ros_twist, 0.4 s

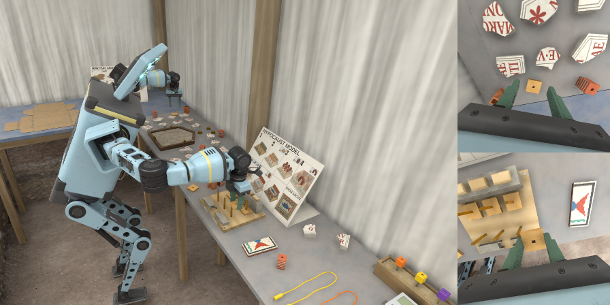R 495 -549 970, -1 0 -100, 20 -98 0, 41. L 468 681 942, 0 0 -100, -97 25 0, 56. Base. Camera 125 -1455 1738, 30 82 -48, 95 -32 4

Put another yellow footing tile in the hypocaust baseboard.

right_twist: {linear: {x: 0.000, y: 0.000, z: 0.000}, angular: {x: 0.00, y: 0.00, z: 0.00}}
right_gripper: {position: 0.035}
left_twist: {linear: {x: 0.000, y: 0.000, z: 0.000}, angular: {x: 0.00, y: 0.00, z: 0.00}}
left_gripper: {position: 0.056}
cmd_vel: {linear: {x: -0.007, y: 0.081}, angular: {z: -0.029}}
